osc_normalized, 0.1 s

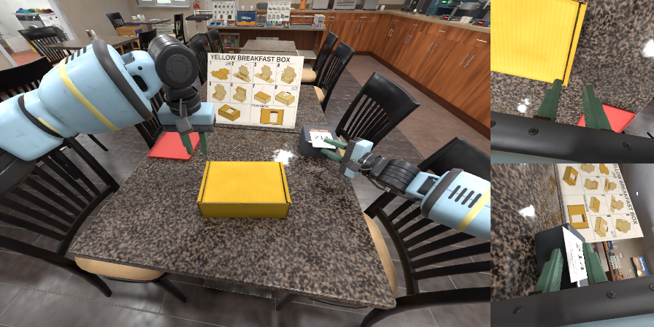R 701 -279 841, 82 54 -17, 22 -2 98, 29. L 585 124 924, 8 0 -100, 1 100 0, 30. Base. Head 0 44. Camera 225 0 1219, 72 0 -69, 0 -100 0

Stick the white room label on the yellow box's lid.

[0.000, 0.000, 0.000, 0.000, 0.000, 0.000, 0.94, 0.000, 0.000, 0.000, 0.000, 0.000, 0.000, 0.45, 0.000, 0.000, 0.000, 0.000, 0.000]
